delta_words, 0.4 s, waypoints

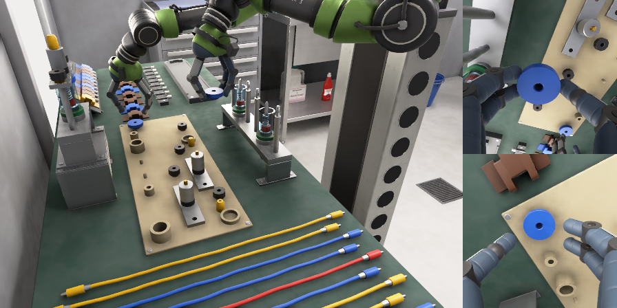R -295 414 926, 1 100 1, 100 -1 -2, 52, tips 0 -35 145, 12 34 147, -12 34 146. L -48 306 773, -1 100 0, -81 0 -58, 39, tips 0 28 145, 12 -28 147, -12 -27 146. Base. Camera 478, -1 53 85, 100 2 0

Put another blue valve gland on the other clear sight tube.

R left 2 down 24 near 2 ccw 1 open 1t500500500i500501500m500500500 L right 90 up 40 near 40 tipaway 0 close 15t500492498i500507498m500506499 B500500500
